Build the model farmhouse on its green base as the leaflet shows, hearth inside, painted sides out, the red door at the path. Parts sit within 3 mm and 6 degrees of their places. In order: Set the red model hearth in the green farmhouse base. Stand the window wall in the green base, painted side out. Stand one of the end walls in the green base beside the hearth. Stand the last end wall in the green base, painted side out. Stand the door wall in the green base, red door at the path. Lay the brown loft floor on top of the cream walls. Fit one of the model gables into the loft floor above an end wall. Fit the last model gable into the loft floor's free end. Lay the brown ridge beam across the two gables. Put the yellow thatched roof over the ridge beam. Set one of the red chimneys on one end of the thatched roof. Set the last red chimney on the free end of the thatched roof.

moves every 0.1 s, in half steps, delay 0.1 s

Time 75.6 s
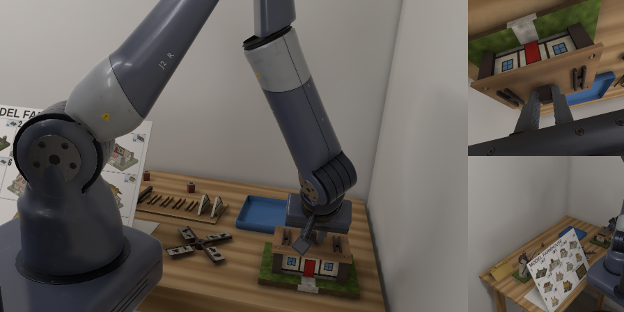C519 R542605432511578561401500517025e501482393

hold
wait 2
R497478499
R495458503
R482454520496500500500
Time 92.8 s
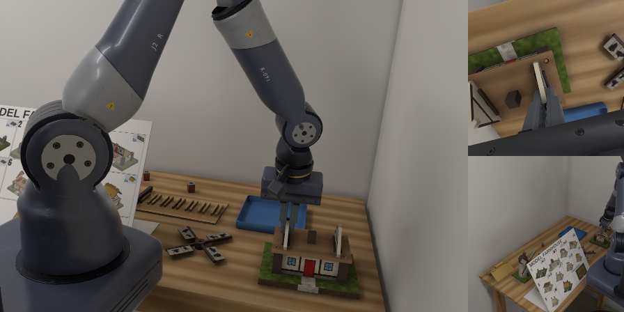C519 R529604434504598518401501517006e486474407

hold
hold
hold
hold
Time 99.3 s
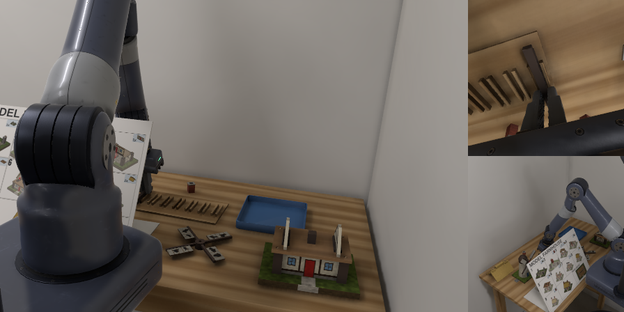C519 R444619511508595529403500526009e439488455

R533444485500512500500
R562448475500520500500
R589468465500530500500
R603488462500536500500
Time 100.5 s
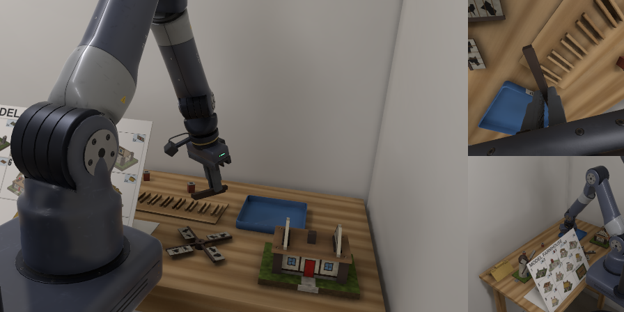C519 R497605485524595518441499581009e465475435

R580478424499536498500
R578476421500536500500
R576474417500536500500
R572472417499534498500
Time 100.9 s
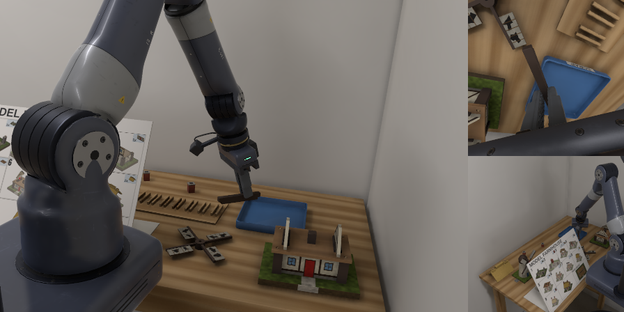C519 R513601470528595513462499592009e470473427

R571470416499534498500
R572470415500536500500
R572470415500536500500
R569474417499534498500
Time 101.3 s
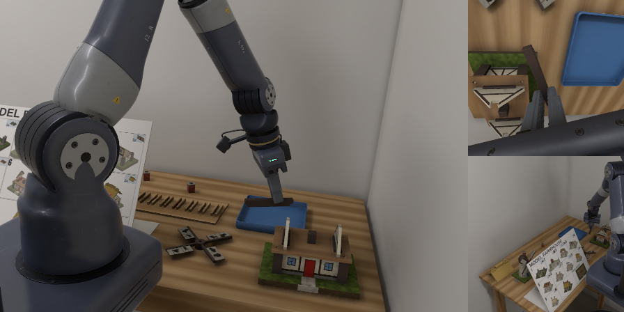C519 R528595452530595505487498599009e473470417

R569474417499534498500
R560482429500530500500
R545496447500522500500
R526504470499512498500
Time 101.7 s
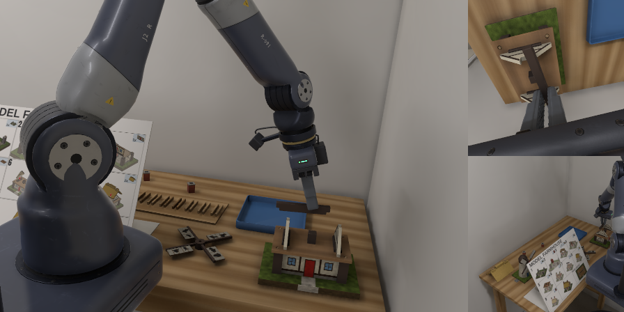C519 R543590434530595498512498599009e477469409

hold
R502500499
hold
hold
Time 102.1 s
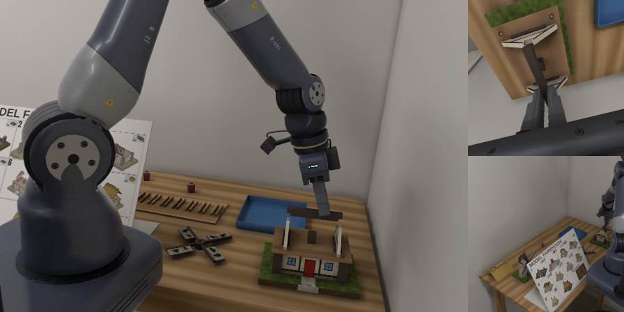C519 R546591430531595496517498599009e479470408

hold
hold
R497500499
hold
hold
R500500500
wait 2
R502510499498500501500
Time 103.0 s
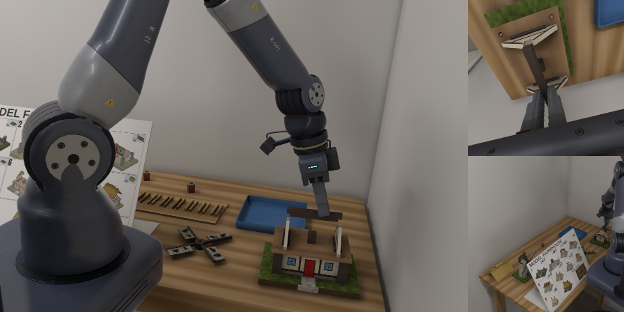C519 R546591430531595496517498599009e479470408

R503520498
R502518499
R499512498
R499510498
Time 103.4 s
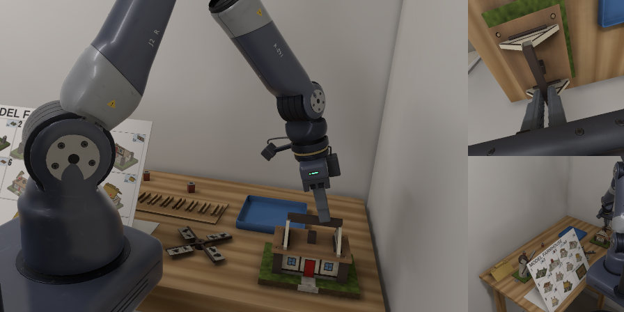C519 R547594430530595496517499599009e482472409

R500510500
R500510500
R499508498
R499504498
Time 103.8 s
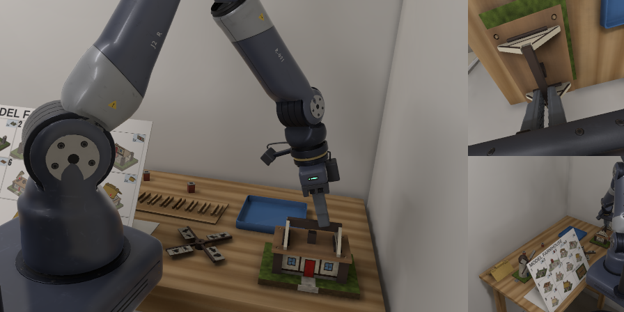C519 R547597430530595496517499599009e484473410

hold
hold
R500500500500500500513
hold
hold
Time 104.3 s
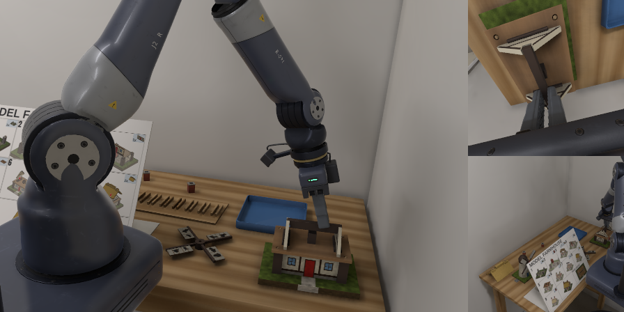C519 R547597430530595496517499599011e484473410

hold
hold
hold
R499490498
R497480502
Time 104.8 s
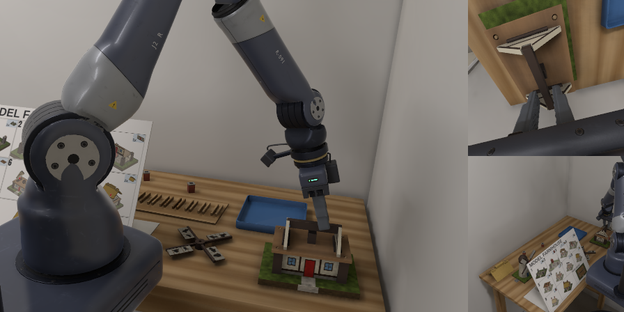C519 R547597430530595496517499599022e484473410

R485470518500490500500
R471466538500480500514
R458480555500472500500
R451498566500464500500
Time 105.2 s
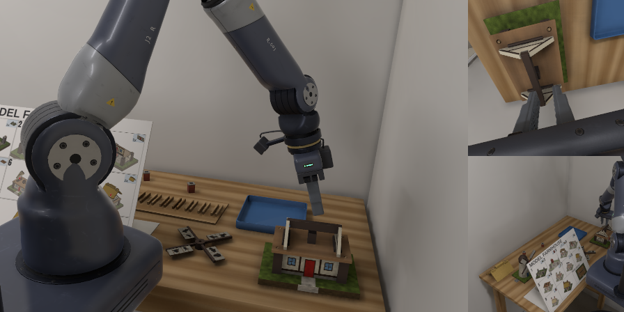C519 R543591436531595498507499600027e479470410

R448508569500462500500
R449508570500462500500
R446508570500462500500
R448508569500462500500
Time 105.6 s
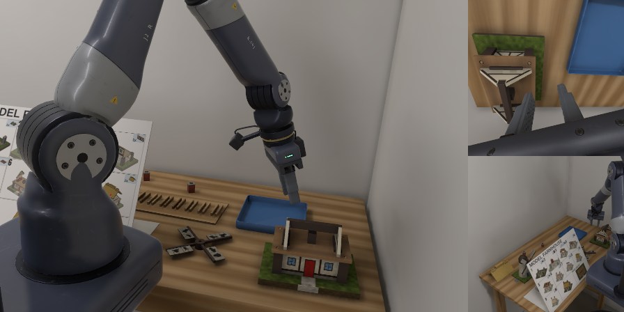C519 R532592451530595506479500598036e474469415

R448508569501462502500
R448508569501464502500
R448508569500464500500
R448508569500462500500
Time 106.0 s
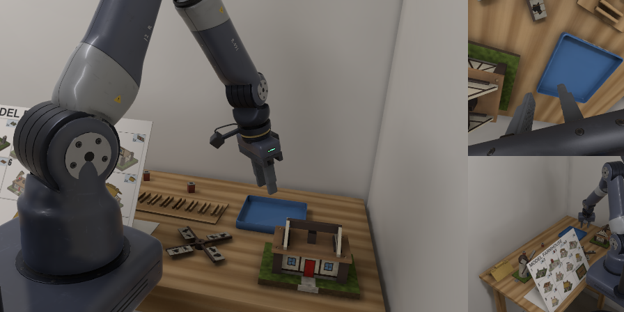C519 R519595469527595515449501586036e470471422

R445508568501462502500
R444506566501462502500
R443506564503462501500
R442504563503462501500
